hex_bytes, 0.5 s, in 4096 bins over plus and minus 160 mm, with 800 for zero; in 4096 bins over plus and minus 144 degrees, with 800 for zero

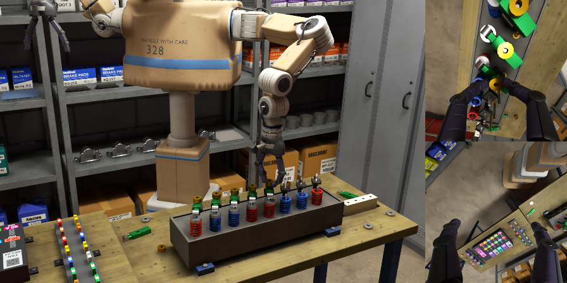R -539 220 1443, 0 100 0, 97 0 -25, 126, tips 0 -74 146, 0 74 147. L 175 584 1206, 0 100 0, -67 0 75, 21, tips 0 19 146, 0 -19 147. Base. Camera 1582, 0 35 93, 100 0 0

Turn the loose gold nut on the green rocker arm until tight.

8008008008008008000008008008008008008007FE802807804803597BE480084E8048007BC803800800800
